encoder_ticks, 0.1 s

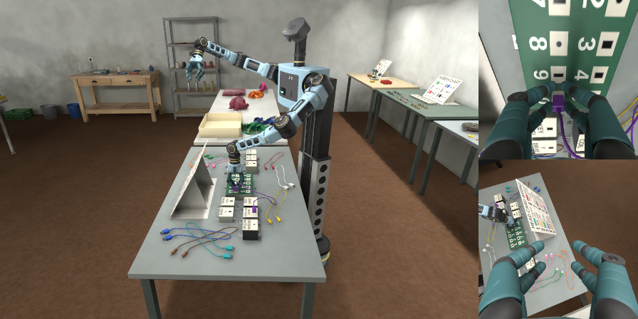R joints 114 63 -89 73 113 -86 58, 569 -362 594, 39 40 -83, 71 -71 0, 40, tips 19 -28 131, 19 28 131, -19 28 131, -19 -28 131. L joints 52 14 -87 56 -125 69 -155, 494 115 67, 3 12 -99, -91 42 2, 4, tips 19 10 131, 19 -10 131, -19 -14 132, -19 15 132. Torso joints 903. Base. Camera 999 1428 888, -34 -84 -43, -92 38 -2
3344,2770,1032,2876,3330,1075,2713,40,19,-28,131,19,28,131,-19,28,131,-19,-28,131,2645,2204,1054,2685,631,2832,287,4,19,10,131,19,-10,131,-19,-14,132,-19,15,132,903,0,0,2048

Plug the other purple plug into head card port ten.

3344,2767,1032,2871,3330,1074,2712,40,19,-29,131,19,28,132,-19,28,132,-19,-28,132,2645,2209,1058,2687,641,2830,278,4,19,10,131,19,-10,131,-19,24,108,-19,-24,108,902,0,0,2048
